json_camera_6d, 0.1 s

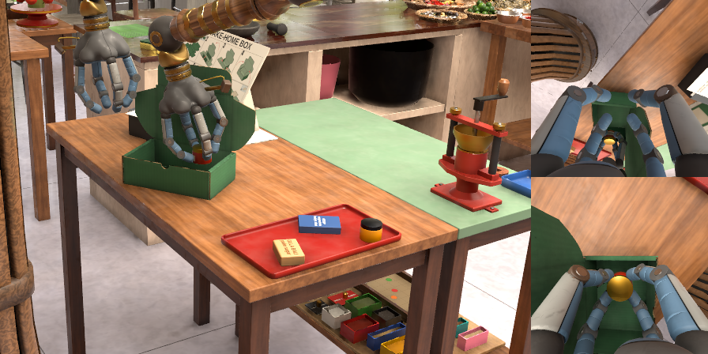R -149 -62 1857, 25 91 33, -89 35 -29, 41, tips 0 -28 179, 30 0 179, 0 32 179, -30 1 178. L -375 -179 1921, 12 95 30, -50 -20 84, 50, tips 0 35 179, 35 0 179, 0 -35 179, -34 0 179. Base. Camera 724, 4 -93 -37
{"right": {"position": [-0.149, -0.062, 1.857], "rotation": [0.379, 0.222, -0.898, -0.890, 0.352, -0.289], "gripper": 0.041, "thumb": [0.000, -0.028, 0.179], "index": [0.030, 0.000, 0.179], "middle": [0.000, 0.032, 0.179], "ring": [-0.030, 0.001, 0.178]}, "left": {"position": [-0.375, -0.179, 1.921], "rotation": [-0.859, 0.252, -0.445, -0.497, -0.204, 0.844], "gripper": 0.050, "thumb": [0.000, 0.035, 0.179], "index": [0.035, 0.000, 0.179], "middle": [0.000, -0.035, 0.179], "ring": [-0.034, 0.000, 0.179]}, "base": [0.000, 0.000, 0.000]}

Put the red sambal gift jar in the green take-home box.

{"right": {"position": [-0.151, -0.029, 1.870], "rotation": [0.380, 0.224, -0.898, -0.890, 0.352, -0.289], "gripper": 0.026, "thumb": [0.000, -0.013, 0.172], "index": [0.010, 0.000, 0.170], "middle": [0.002, 0.012, 0.170], "ring": [-0.013, 0.000, 0.170]}, "left": {"position": [-0.375, -0.179, 1.922], "rotation": [-0.859, 0.251, -0.445, -0.497, -0.204, 0.843], "gripper": 0.050, "thumb": [0.000, 0.035, 0.179], "index": [0.034, 0.000, 0.179], "middle": [0.000, -0.035, 0.179], "ring": [-0.035, 0.000, 0.179]}, "base": [0.000, 0.000, -0.001]}
